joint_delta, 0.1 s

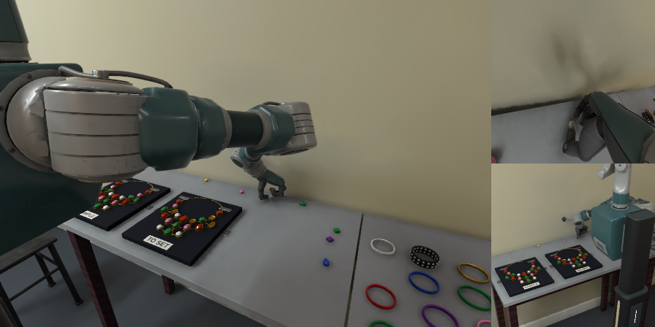R joints 79 23 -112 72 49 -72 113, 649 -143 4, 0 0 -100, 69 -72 0, 12, tips 17 28 107, 17 66 107, 6 43 74, -10 40 66, -21 39 60. Torso joints 720. Base. Camera -107 -435 491, 82 43 -39, 45 -89 -3

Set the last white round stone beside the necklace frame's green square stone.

R500504497504494516485496t501502500i501495501m500500500l500500500 B500500500
